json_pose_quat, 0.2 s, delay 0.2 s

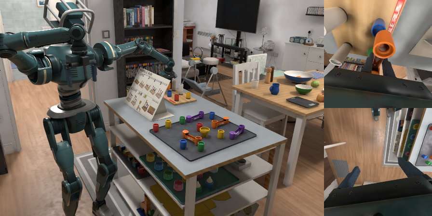R 443 -187 431, 0 0 -100, 0 100 0, 110. L 22 799 109, -33 9 -94, -29 -96 1, 24. Base. Camera 1491 -793 779, -64 67 -38, 73 69 1
{"right": {"position": [0.443, -0.187, 0.431], "rotation": [0.000, 0.000, 1.000, 0.000], "gripper": 0.110}, "left": {"position": [0.022, 0.799, 0.109], "rotation": [0.018, -0.974, 0.147, 0.173], "gripper": 0.024}, "base": [0.000, 0.000, 0.000]}

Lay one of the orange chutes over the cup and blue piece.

{"left": {"position": [0.026, 0.811, 0.094], "rotation": [0.021, -0.974, 0.147, 0.174], "gripper": 0.013}}
